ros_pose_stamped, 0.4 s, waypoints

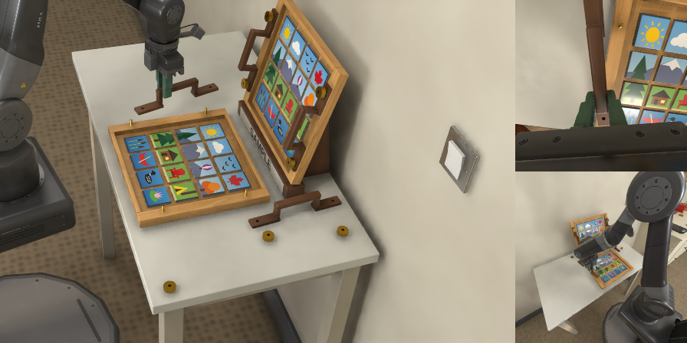R 477 64 927, 0 0 -100, 3 -100 0, 17. Base. Camera -175 -1270 2019, 43 60 -67, 85 -52 8
pose: {position: {x: 0.4769, y: 0.0643, z: 0.9266}, orientation: {x: -1.000, y: -0.017, z: -0.002, w: 0.000}}
gripper: {position: 0.0170}
base: {forward: 0.0000, left: 0.0000, turn_left: 0.000}

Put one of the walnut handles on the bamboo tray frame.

pose: {position: {x: 0.4441, y: 0.0529, z: 0.9171}, orientation: {x: -0.995, y: 0.105, z: -0.004, w: 0.000}}
gripper: {position: 0.0081}
base: {forward: 0.0009, left: 0.0000, turn_left: 0.000}
